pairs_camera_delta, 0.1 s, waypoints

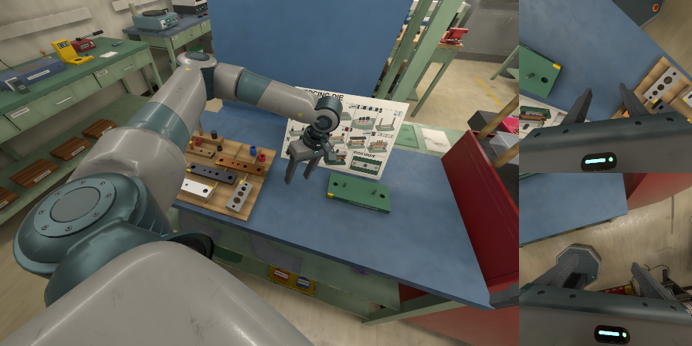R 468 256 314, 0 66 75, 74 50 -44, 128. L 131 16 691, -13 62 78, -92 22 -33, 66. Base. Head 42 48. Camera 639, 0 -66 -75

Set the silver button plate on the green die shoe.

R: position x=+0 y=+0 z=+0 rotation rx=+0.0 ry=+0.1 rz=-0.1 | L: position x=-55 y=+5 z=-3 rotation rx=-1.5 ry=+5.8 rz=+11.6 | base forward=+0 left=+0 turn_left=+0.0
